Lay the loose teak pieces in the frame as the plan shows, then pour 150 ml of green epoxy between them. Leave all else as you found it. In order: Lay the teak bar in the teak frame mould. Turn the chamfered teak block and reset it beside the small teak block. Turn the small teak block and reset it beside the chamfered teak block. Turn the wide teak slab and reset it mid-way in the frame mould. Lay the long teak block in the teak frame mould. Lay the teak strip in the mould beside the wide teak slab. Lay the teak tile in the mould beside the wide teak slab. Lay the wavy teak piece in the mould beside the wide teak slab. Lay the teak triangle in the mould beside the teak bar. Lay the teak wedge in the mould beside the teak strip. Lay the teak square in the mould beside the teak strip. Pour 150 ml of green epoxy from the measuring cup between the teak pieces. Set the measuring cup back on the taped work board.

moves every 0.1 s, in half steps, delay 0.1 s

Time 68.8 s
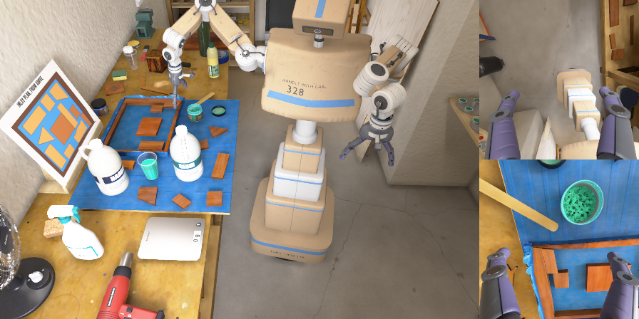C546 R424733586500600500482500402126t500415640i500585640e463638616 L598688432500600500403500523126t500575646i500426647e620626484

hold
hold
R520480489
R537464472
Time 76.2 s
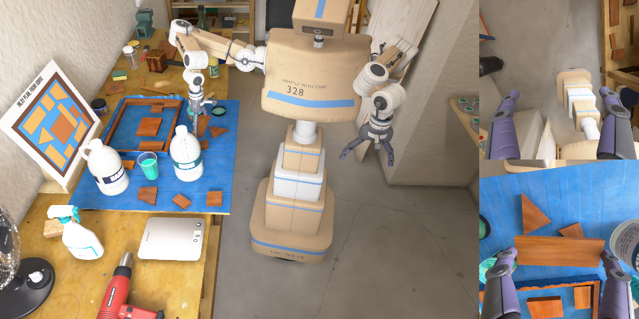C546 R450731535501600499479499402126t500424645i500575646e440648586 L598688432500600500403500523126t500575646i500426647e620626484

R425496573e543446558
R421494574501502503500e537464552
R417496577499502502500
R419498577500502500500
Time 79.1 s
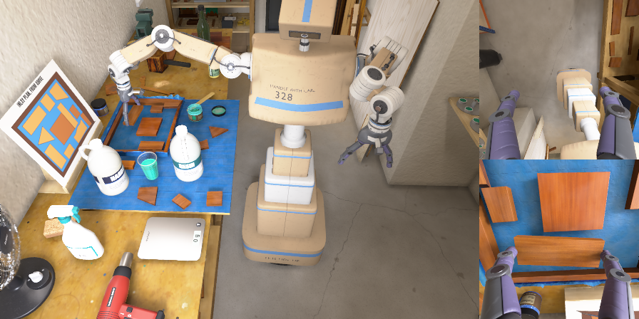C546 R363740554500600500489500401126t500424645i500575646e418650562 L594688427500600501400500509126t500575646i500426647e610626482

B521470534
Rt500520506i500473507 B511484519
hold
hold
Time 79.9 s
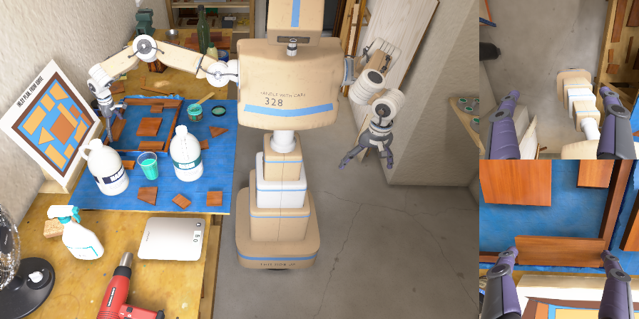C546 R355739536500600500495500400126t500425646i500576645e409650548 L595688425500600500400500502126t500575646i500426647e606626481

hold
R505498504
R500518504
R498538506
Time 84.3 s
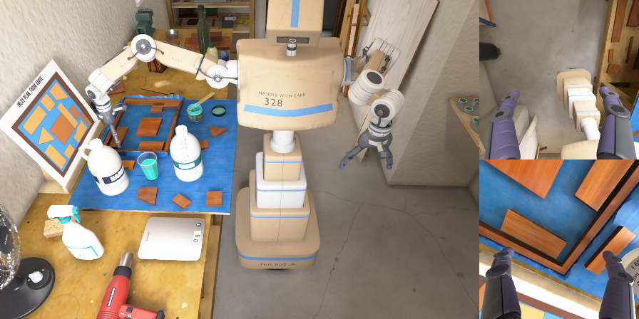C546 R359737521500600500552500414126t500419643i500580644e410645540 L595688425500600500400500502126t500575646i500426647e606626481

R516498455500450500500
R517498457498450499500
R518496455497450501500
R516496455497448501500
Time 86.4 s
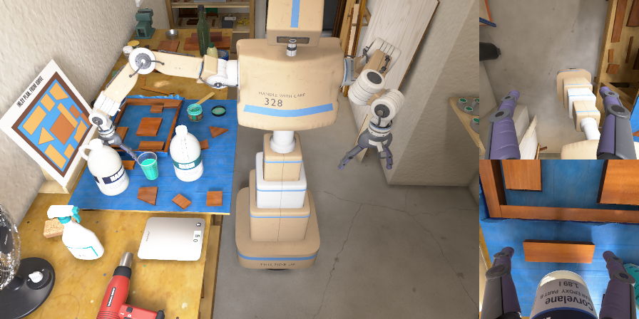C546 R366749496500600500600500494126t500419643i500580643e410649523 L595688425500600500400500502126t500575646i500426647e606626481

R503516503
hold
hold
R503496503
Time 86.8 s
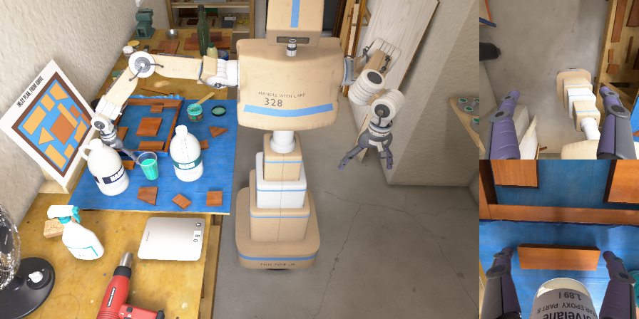C546 R366752496500600500600500494126t500419643i500580643e410650523 L595688425500600500400500502126t500575646i500426647e606626481

hold
Rt500509503i500496503
hold
Ri500495503
Rt500501501i500492502
Ri500493501
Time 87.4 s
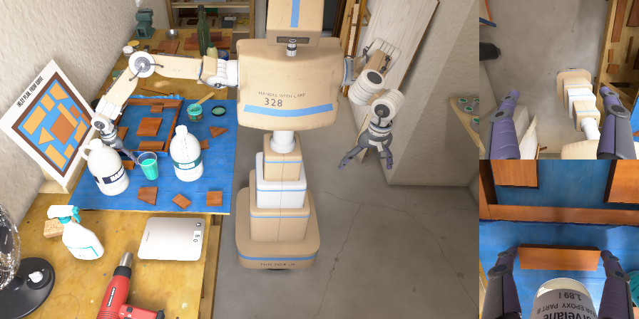C546 R366752496500600500600500494126t500427646i500575646e409651523 L595688425500600500400500502126t500575646i500426647e606626481

Rt500501500i500499500
Rt500504502i500494503
Rt500511503i500483505
Rt500515504i500473506
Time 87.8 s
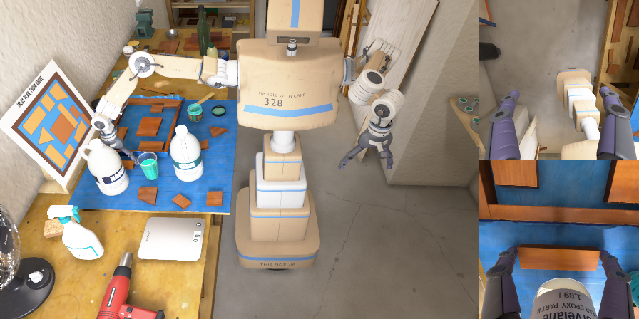C546 R366752496500600500600500494126t500428647i500572647e410650523 L595688425500600500400500502126t500575646i500426647e606626481

R503488503t500515504
R503476503t500517505i500473504
R504460501
R505450504
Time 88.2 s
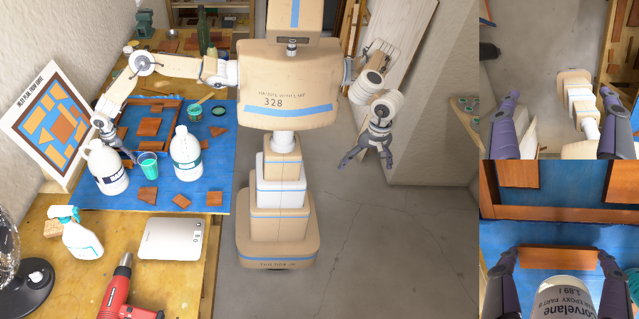C546 R366748496500600500600500494125t500427647i500569647e410648524 L595688425500600500400500502126t500575646i500426647e606626481

R505456504
R503468503
R503470503
R502466505
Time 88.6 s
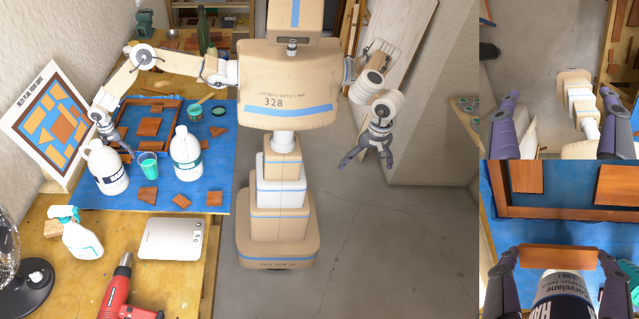C546 R366741496500600500600500494126t500427647i500570647e412643525 L595688425500600500400500502126t500575646i500426647e606626481

R503464510
R505466515
R506470522
R506478528
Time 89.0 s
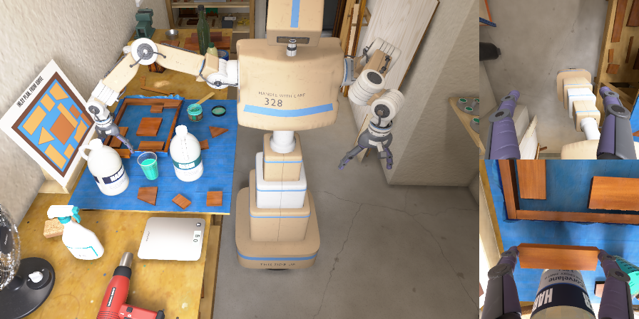C546 R366734499500600500600500494126t500427647i500570647e414639527 L595688425500600500400500502126t500575646i500426647e606626481

R504484532
R504488534
R505490536
R507492537
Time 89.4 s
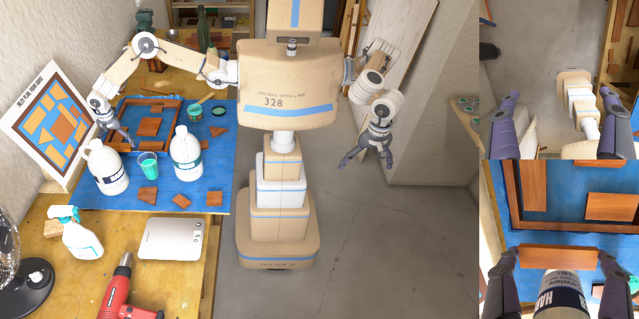C546 R367732505500600500600500494125t500427647i500570647e414636532 L595688425500600500400500502126t500575646i500426647e606626481

R507494537
R506494535
R506494535
R506494535
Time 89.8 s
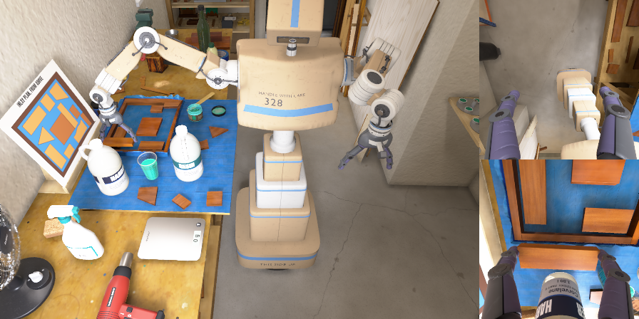C546 R367732512500600500600500494125t500427647i500570647e415634537 L595688425500600500400500502126t500575646i500426647e606626481

R507494537500502500500
R507494537500508500500
R507496537500526500500e503496514
R505496536500544500500
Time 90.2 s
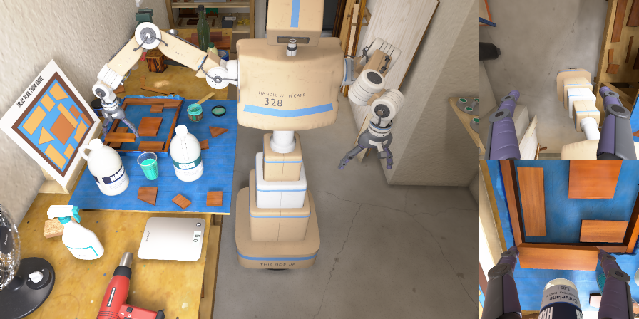C546 R368731520500600500599500485125t500427647i500570647e416632542 L595688425500600500400500502126t500575646i500426647e606626481

R506496535500552500500
R505496536500554500500
R506496535500552500500
R506494535501552498500
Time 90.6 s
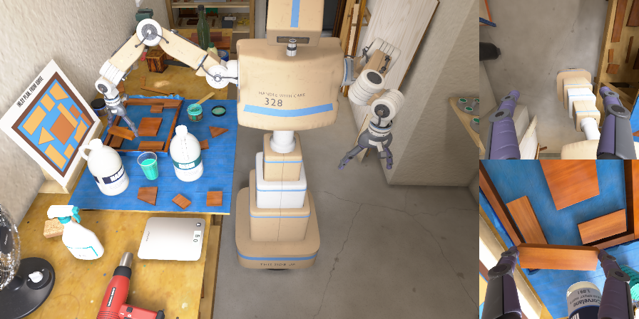C546 R369731527500600499586500449125t500427647i500570647e417633548 L595688425500600500400500502126t500575646i500426647e606626481

R505496536501554498500
R505496536500554500500
R505496536500554500500
R507496535500552500500
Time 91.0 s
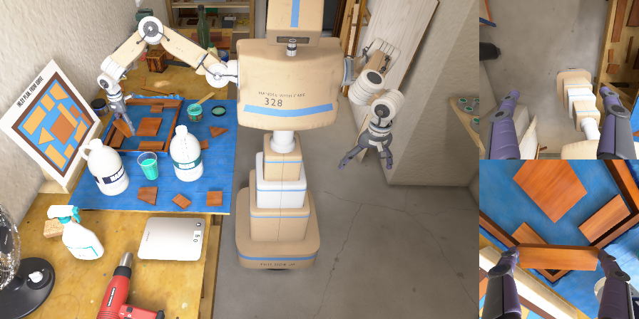C546 R369731534500600500559500419125t500427647i500570647e418634555 L595688425500600500400500502126t500575646i500426647e606626481

R506496535502552501500
R505496536502554501500
R505496536500554500500
R506498535500552500500
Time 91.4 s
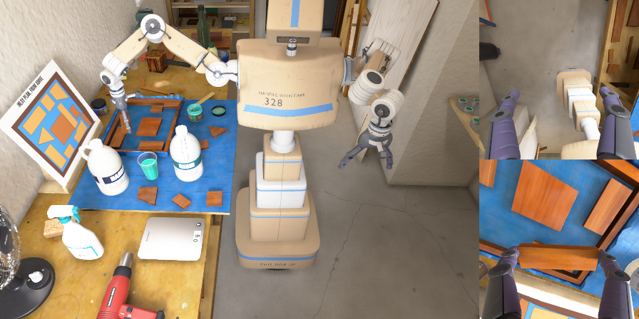C546 R370731541500600500523500403125t500427647i500569647e419635561 L595688425500600500400500502126t500575646i500426647e606626481

R506498535500552500500
R506498535500552500500
R505498536500552500500
R505500536500554500500
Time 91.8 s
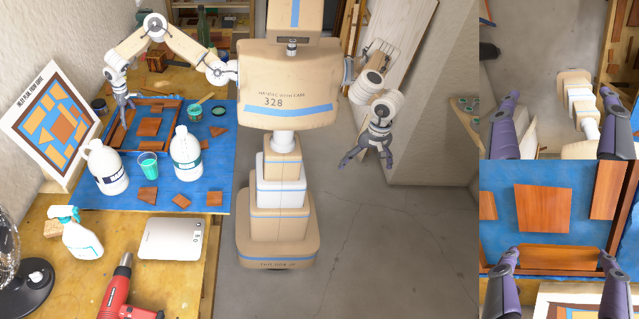C546 R371732548500600500484500401125t500427647i500569647e420637566 L595688425500600500400500502126t500575646i500426647e606626481

R506500535500552500500
R506500535500552500500
R506500535500552500500
R504500534500552500500
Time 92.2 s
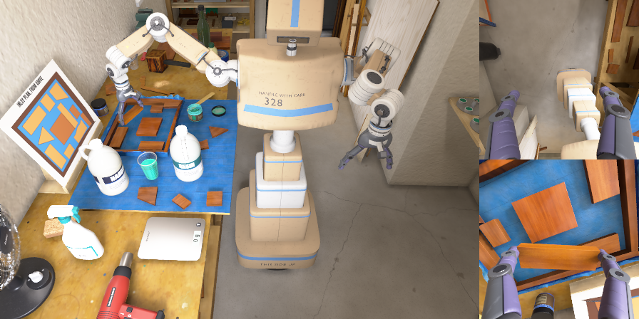C546 R372732556500600500448500415125t500427647i500569647e421639571 L595688425500600500400500502126t500575646i500426647e606626481

R506502535500554500500
R506504535500554500500
R506506535502552501500
R506508535502552501500
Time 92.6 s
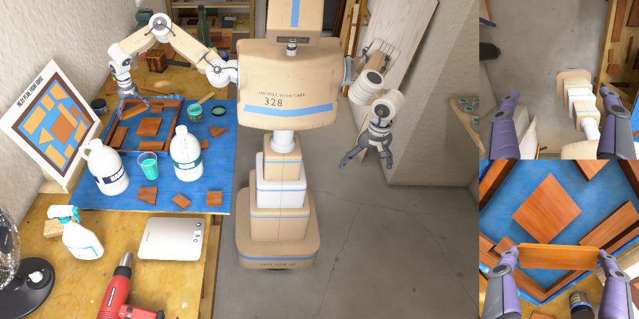C546 R372734563500600500418500442125t500427647i500569647e422642576 L595688425500600500400500502126t500575646i500426647e606626481

R504508532500552500500
R504510532500554500500
R504510532500554500500
R506510533500552500500
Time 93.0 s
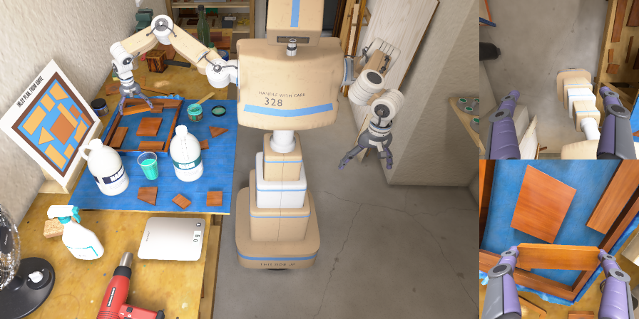C546 R373737569500600500402500478125t500427647i500569647e423646580 L595688425500600500400500502126t500575646i500426647e606626481

R504508527499544502500
R504506521499532502500
R504502512500520500500
R503500508500510500500
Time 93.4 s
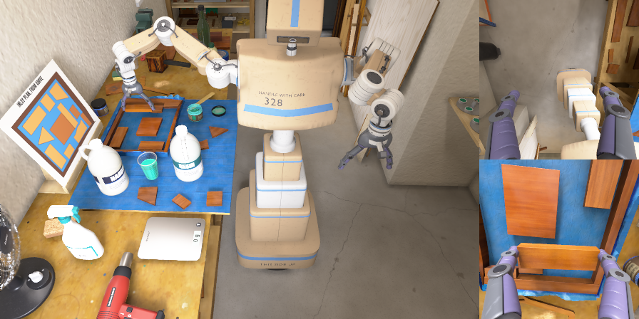C546 R373739573500600499400500502125t500427647i500569647e424649583 L595688425500600500400500502126t500575646i500426647e606626481

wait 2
R502496501500500500500
hold
B500501500
B499509500
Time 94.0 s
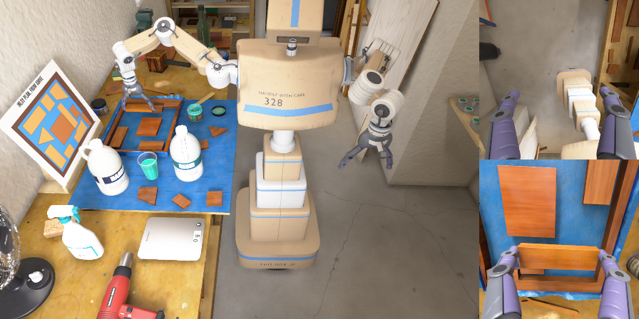C546 R373739574500600500400500505125t500427647i500569647e424649583 L595688425500600500400500502126t500575646i500426647e606626480

B497521501
L509500504 B496530501
B496527501
B498516501
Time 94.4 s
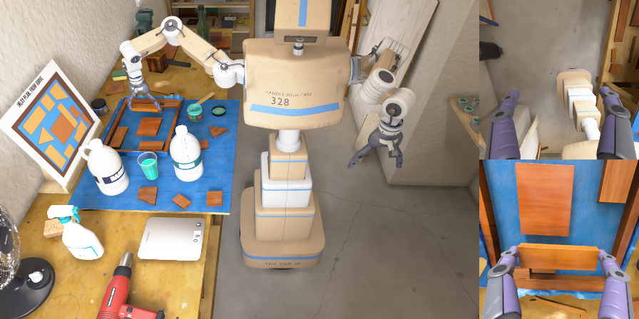C546 R385738575499600500400499505125t500427647i500569647e435649584 L607688426499600500400499502126t500575646i500426647e617626482

hold
hold
hold
hold
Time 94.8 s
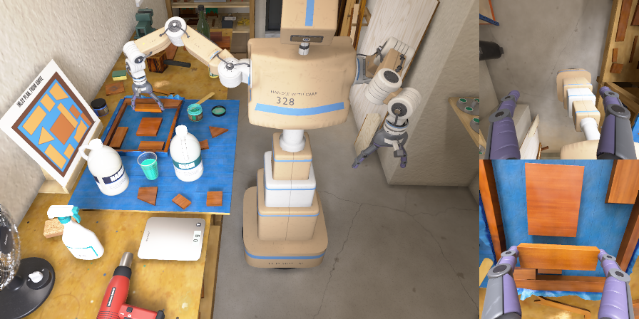C546 R384740574500600500400500505125t500427647i500569647e435649583 L605688426500600500400500502126t500575646i500426647e617626482

hold
hold
hold
hold
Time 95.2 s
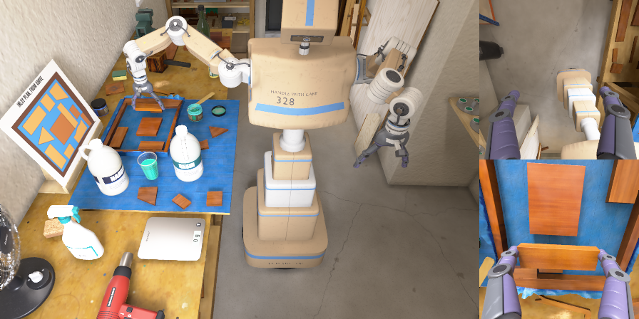C546 R385739574500600500400500505125t500427647i500569647e435649584 L607688426500600500400500502126t500575646i500426647e618626482

hold
R500516500
R498536499
R498540499
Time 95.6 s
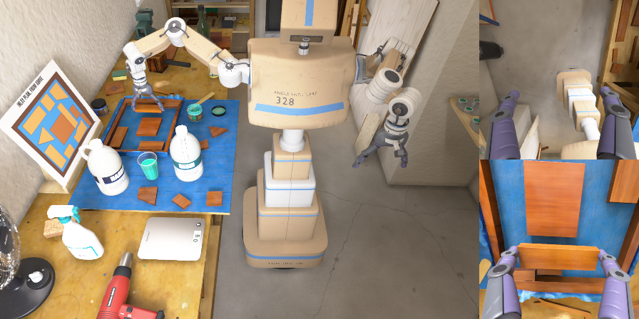C546 R384743574500600499400500505125t500427647i500569647e434652583 L607688426500600500400500502126t500575646i500426647e618626482

R499534502
R501522503
R504514501
R503508499
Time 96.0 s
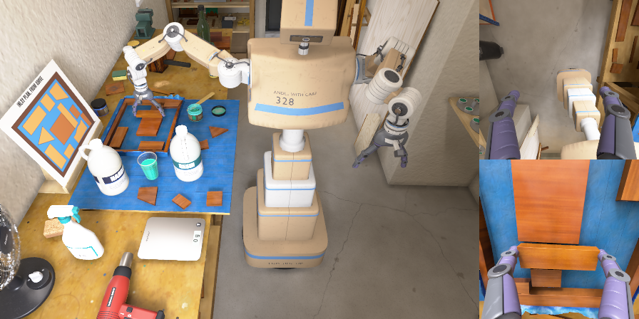C546 R384749574500600500400500505125t500427647i500569647e433655584 L607688426500600500400500502126t500575646i500426647e618626482

R503504499
R503504499
R502504501
hold
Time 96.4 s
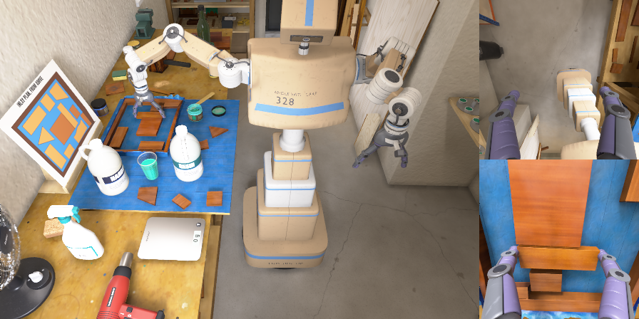C546 R384751573500600500400500505126t500427647i500569647e433657583 L607688426500600500400500502126t500575646i500426647e618626482

hold
R502498501t500512504i500481504
Rt500504502i500494502
Rt500499500i500501500
Rt500498499i500503500
Rt500497498i500504499
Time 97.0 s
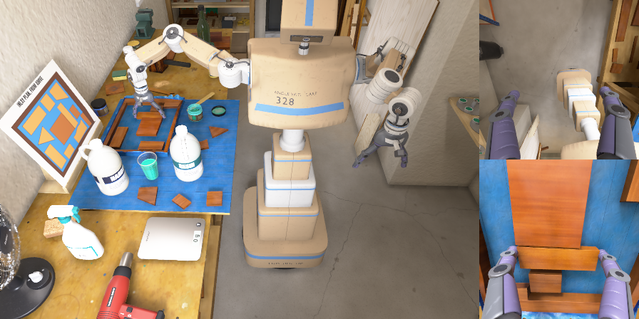C546 R384751573500600500400500505126t500425646i500572647e432657583 L607688426500600500400500502126t500575646i500426647e618626482

hold
Ri500503499
Ri500503499
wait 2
Ri500501499
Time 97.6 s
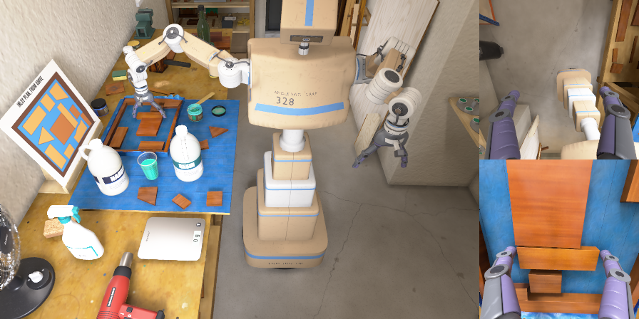C546 R384751573500600500400500505126t500422644i500577645e432657583 L607688426500600500400500502126t500575646i500426647e618626482

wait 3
R503496503
R503486503
R504474501
R502460501
R502454501
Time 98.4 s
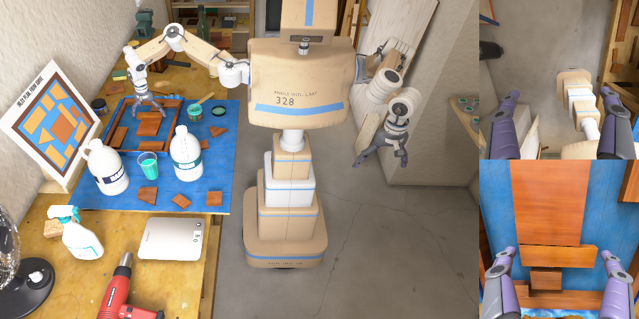C546 R384748573500600500400500505126t500422644i500577645e433654583 L607688426500600500400500502126t500575646i500426647e618626482

R504456501
R503464503
R501476503
R502488501
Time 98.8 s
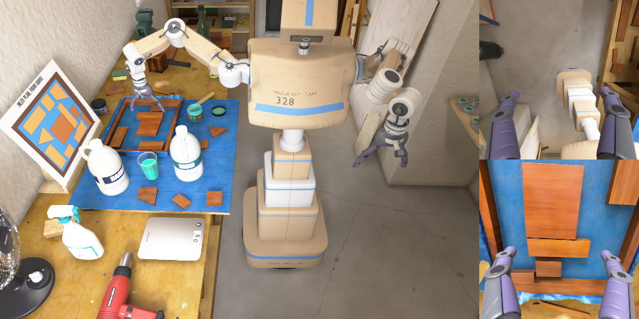C546 R384740574500600500400500505126t500422644i500577645e435650583 L607688426500600500400500502126t500575646i500426647e618626482

hold
hold
hold
R500486485500486500500t500513502i500489502
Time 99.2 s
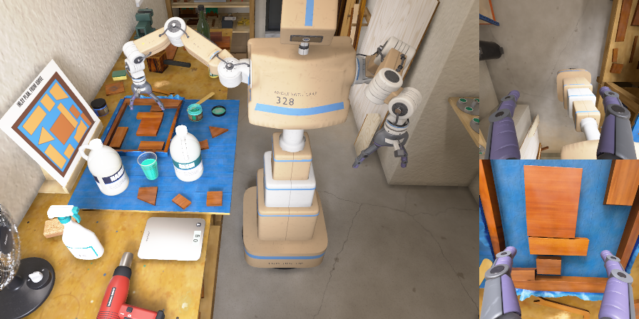C546 R384739573500600500400500505126t500422644i500577645e435649583 L607688426500600500400500502126t500575646i500426647e618626482

R496474466500470500500t500514502
R493462448500456500500t500514501i500487501
R490456438500450500500t500508500i500487500
R490454434500446500500t500506500i500488500
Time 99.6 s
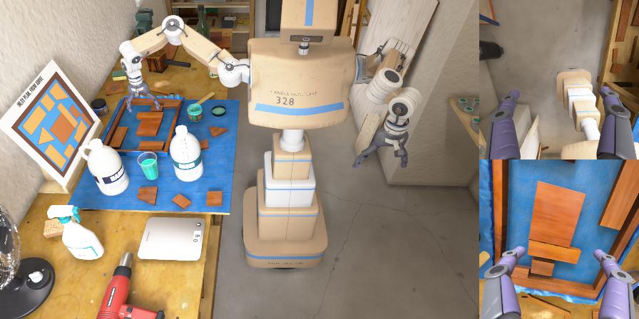C546 R382732563500600500403500476105t500439646i500561647e433644577 L607688426500600500400500502126t500575646i500426647e618626482

R492456434500446500500t500504500i500488500
R493456432500446500500t500504500i500495500
R495458433497448501500t500506500i500495500
R497460432497448501500t500508500i500496500
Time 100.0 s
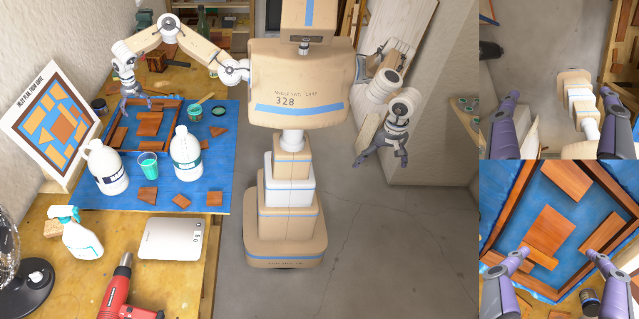C546 R380723548500600500420500440089t500445646i500551647e430638567 L607688426500600500400500502126t500575646i500426647e618626482

R502462430498446499500t500499500i500494500
R506466427500446500500t500503500i500486500
R508472428500448500500i500499500
R512476427500448500500t500502500
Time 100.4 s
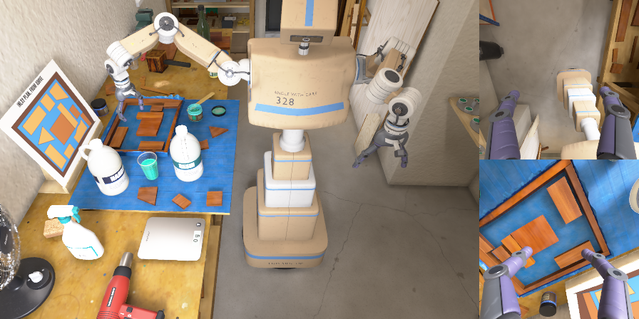C546 R380717533500600501449501414075t500450646i500542647e430633556 L607688426500600500400500502126t500575646i500426647e618626482

R517478425498446499500t500502500i500506500
R522482425497446501500
R523484427497448501500
R525486426498446499500
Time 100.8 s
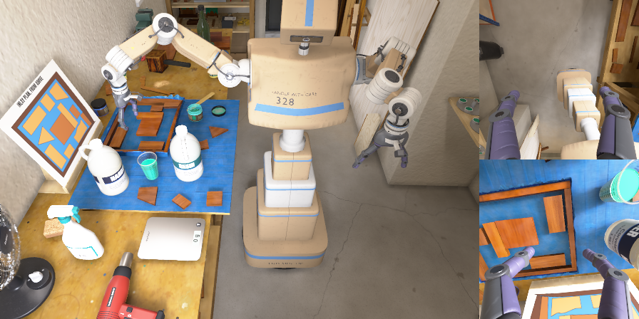C546 R384713516500600500487500401079t500452646i500547647e430630547 L607688426500600500400500502126t500575646i500426647e618626482

R526490424498446499500
R530492426500446500500
R531494428500446500500e512486444
R531494428498448499500
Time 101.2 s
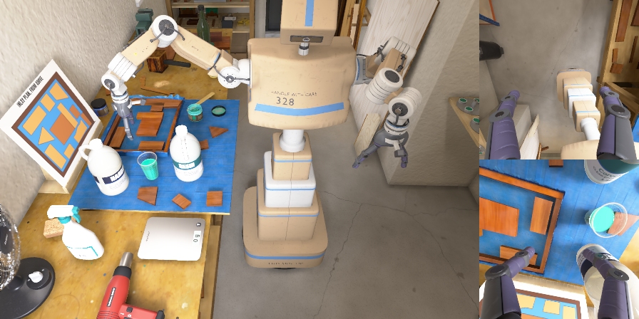C546 R389712499500600501527501404079t500452646i500547647e432627536 L607688426500600500400500502126t500575646i500426647e618626482

R533496429498448499500
R533498429497446501500
R535500428498446499500
R537502431498448499500
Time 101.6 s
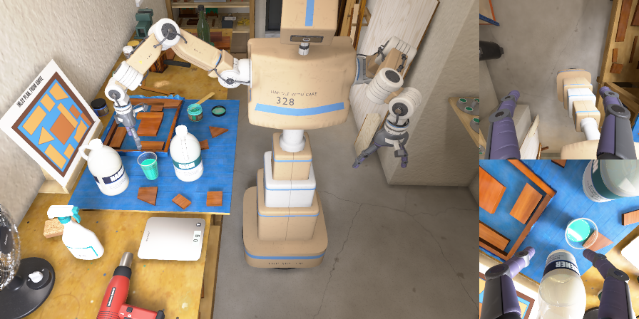C546 R396712483500600501562501422079t500452646i500547647e435626525 L607688426500600500400500502126t500575646i500426647e618626482

R538504431498454499500
R542506433498472499500
R544510434
R544514438
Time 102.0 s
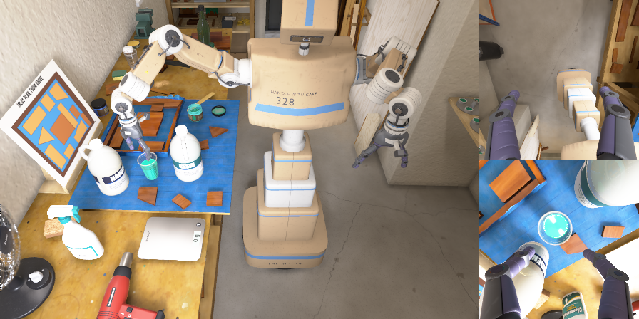C546 R404715468500600501578500437079t500452646i500547647e438627514 L607688426500600500400500502126t500575646i500426647e618626482

R545516441497500501500
R548522446
R552528450
R555532455
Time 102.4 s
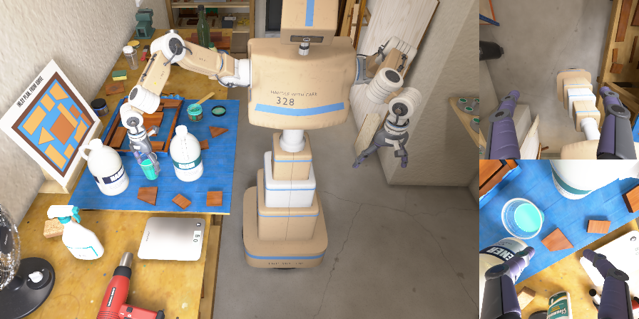C546 R414720456500600500578500437079t500452646i500547647e440630506 L607688426500600500400500502126t500575646i500426647e618626482

R558536459e507530460
R556538462e504532463
R557540467e503534465
R558542467e507534462
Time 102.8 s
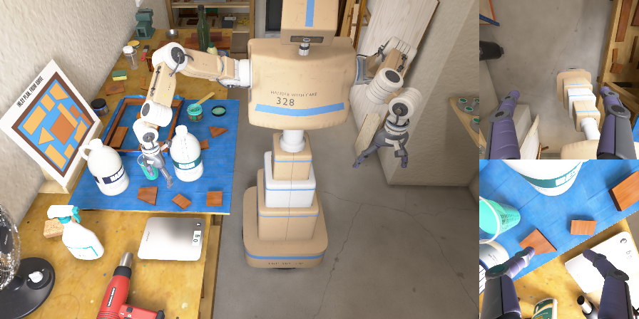C546 R426729446500600500578500437079t500452646i500547647e442635498 L607688426500600500400500502126t500575646i500426647e618626482

R556542473
R548536476
R537526483
R523514490
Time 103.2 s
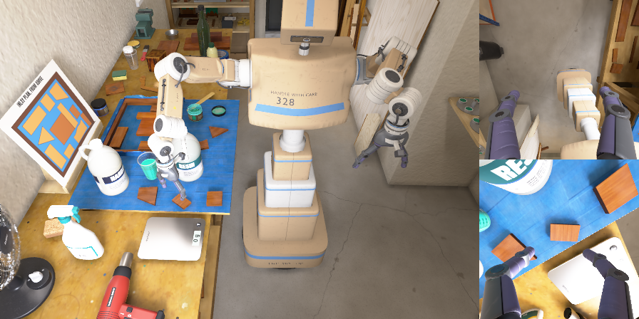C546 R435738441499600500578500437079t500452646i500547647e444640492 L607688426500600500400500502126t500575646i500426647e618626482

R514504497
hold
R503498503
hold
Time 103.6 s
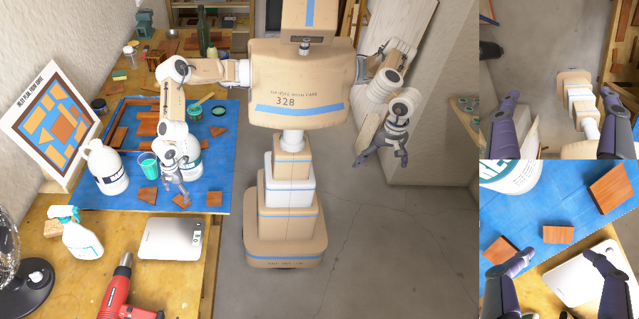C546 R437739440500600500578500437079t500452646i500547647e444641491 L607688426500600500400500502126t500575646i500426647e618626482

R501496503
hold
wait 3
R503522510
R505548515500502500500
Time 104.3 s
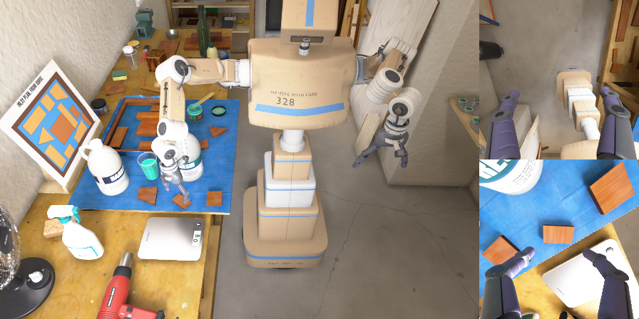C546 R437739440500600499578500437079t500452646i500547647e444642491 L607688426500600500400500502126t500575646i500426647e618626482

R506552513
R503544508
R503530503
R501516503
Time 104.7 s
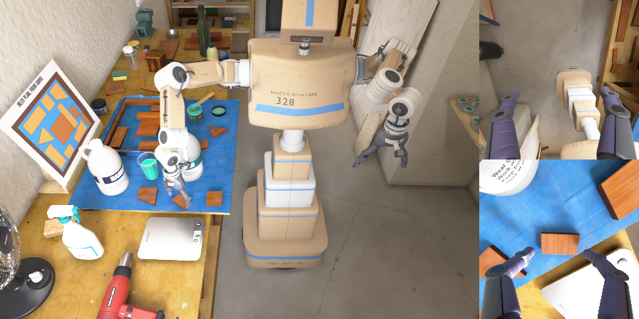C546 R437750442500600500577500436079t500452646i500547647e442647489 L607688426500600500400500502126t500575646i500426647e618626482

R501506503
hold
hold
R503496503
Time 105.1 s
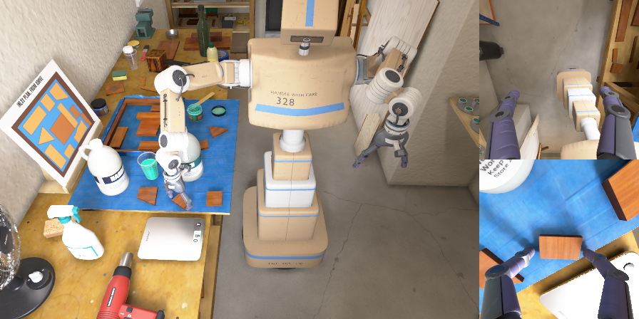C546 R437752442500600500577500436079t500452646i500547647e442648489 L607688426500600500400500502126t500575646i500426647e618626482

Rt500505500i500495500
hold
Ri500495500
Rt500502500i500495500
Rt500504500i500495500
Ri500495500
